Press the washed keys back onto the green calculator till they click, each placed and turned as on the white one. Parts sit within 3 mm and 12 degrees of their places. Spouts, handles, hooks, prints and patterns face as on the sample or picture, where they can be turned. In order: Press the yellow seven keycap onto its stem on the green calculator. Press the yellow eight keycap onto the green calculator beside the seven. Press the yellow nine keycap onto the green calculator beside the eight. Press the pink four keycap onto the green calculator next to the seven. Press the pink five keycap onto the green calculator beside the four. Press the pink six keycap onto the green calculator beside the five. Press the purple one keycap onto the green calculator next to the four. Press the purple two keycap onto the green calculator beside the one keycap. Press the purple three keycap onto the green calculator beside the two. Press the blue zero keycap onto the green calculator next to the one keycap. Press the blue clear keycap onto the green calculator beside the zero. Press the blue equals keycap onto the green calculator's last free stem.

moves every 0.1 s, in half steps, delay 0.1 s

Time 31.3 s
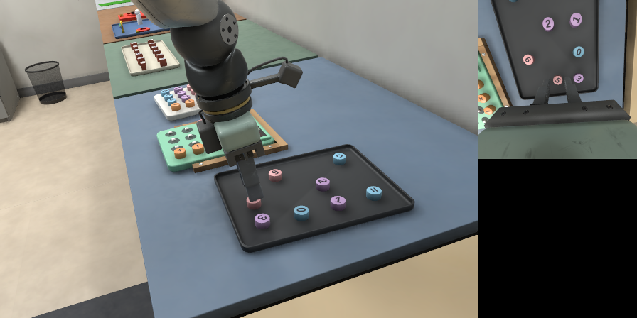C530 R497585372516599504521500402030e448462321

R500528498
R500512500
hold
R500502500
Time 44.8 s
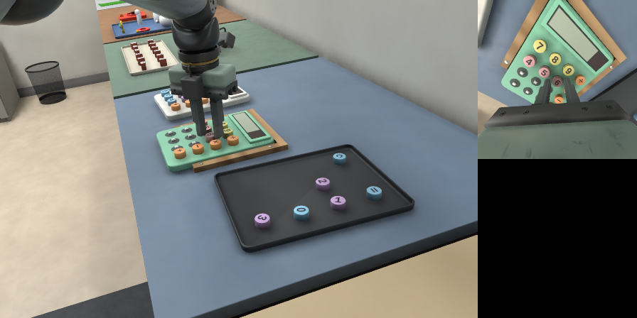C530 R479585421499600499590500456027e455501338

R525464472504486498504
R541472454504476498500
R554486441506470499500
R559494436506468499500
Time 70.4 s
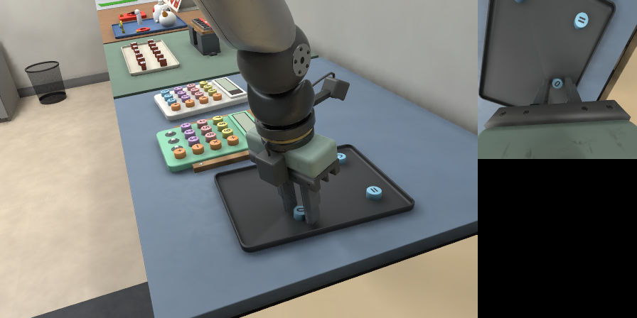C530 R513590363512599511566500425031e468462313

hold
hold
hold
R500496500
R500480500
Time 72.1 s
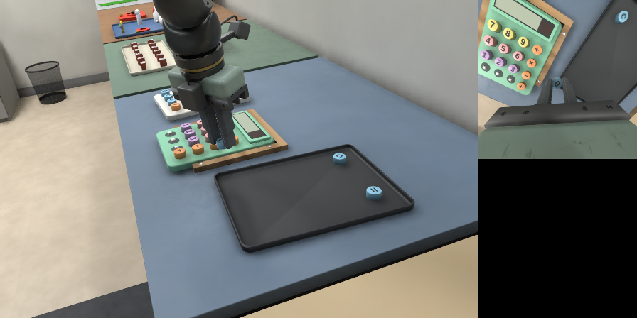C530 R485577399510599512580499440020e450466324

R434504582502488500500e466552537
R433510584502488500500
R434514582500486500500
R440518572500488500500
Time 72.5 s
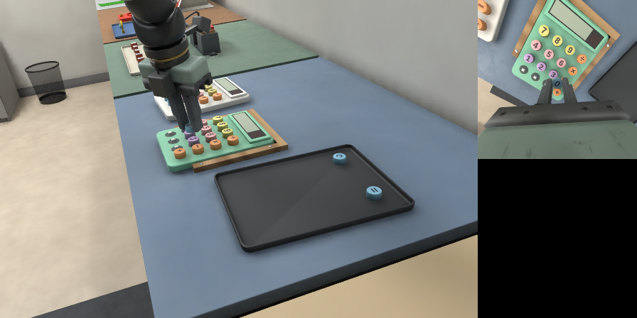C530 R470578417509599513585500448020e443478332

R450516559502490500500
R468510541502494500500
R484506520
R495502508500498500500
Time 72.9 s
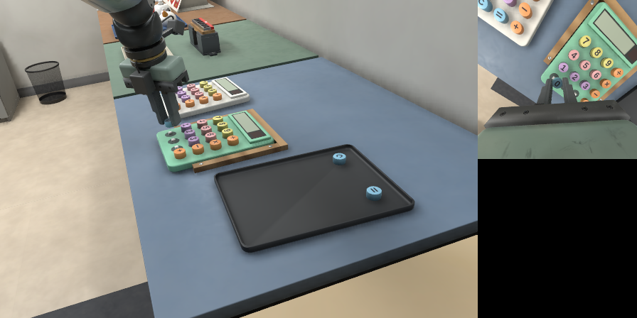C530 R459581429508599514589499454020e439493338

R500500502
hold
hold
R498508500
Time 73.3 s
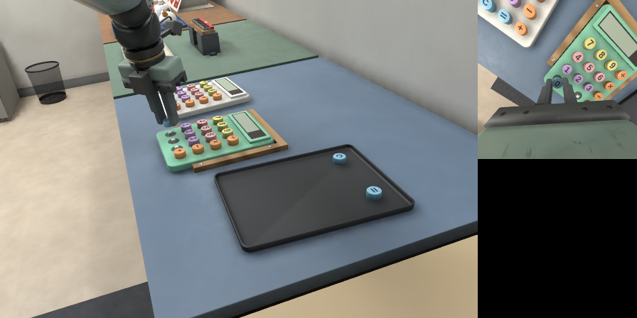C530 R458582431508599514589499455020e439494339

R498518500502500502500
R498520500
R500516498
R500516498498500500500
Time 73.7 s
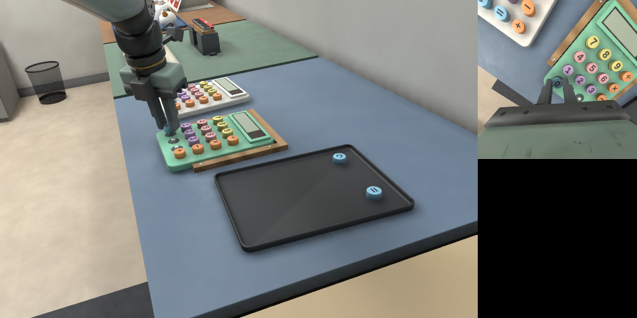C530 R458585431507599515589501455020e439495339

R500518496
R500522496
R498526496
R499528494496500502500
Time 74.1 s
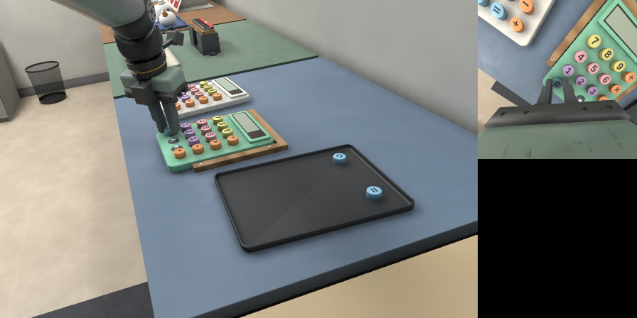C530 R458586431507599515589501455020e439496339

hold
hold
R499532494
R499534494494500501500
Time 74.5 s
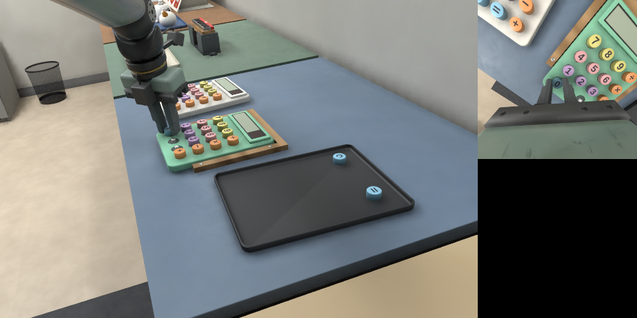C530 R458587431507599515589501455020e440497339

R499534492
R499534492
hold
hold
R500518496498500500500
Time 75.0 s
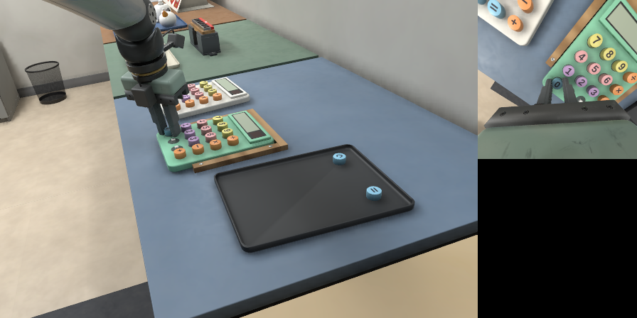C530 R458588431507599514590500455020e440498340

R500506500500500500500
R500502502
R500500502500500500510
R500500500500500500506
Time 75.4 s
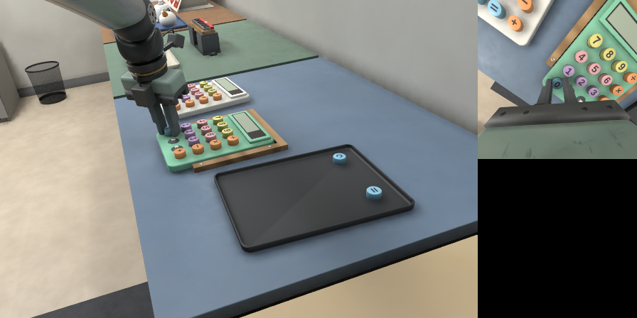C530 R458588431507599514590500456020e440497339

hold
hold
R500498500
R500484500
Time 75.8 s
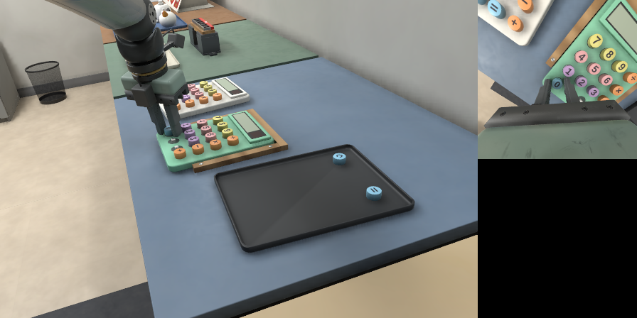C530 R458588431507599514590500456026e440497339

R500472500
R502474504
R503488506
R505498509
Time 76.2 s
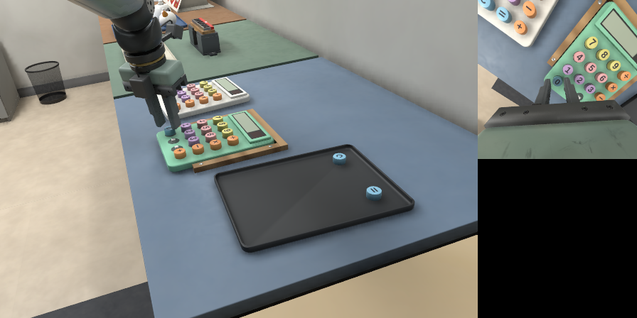C530 R458583431507599514590500456026e440495339

R503500508
R502502504
hold
hold
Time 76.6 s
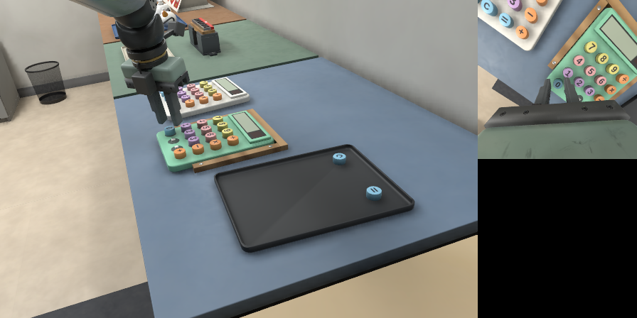C530 R459583433507599514590500456026e440497339

R500500500500500500474
hold
hold
hold
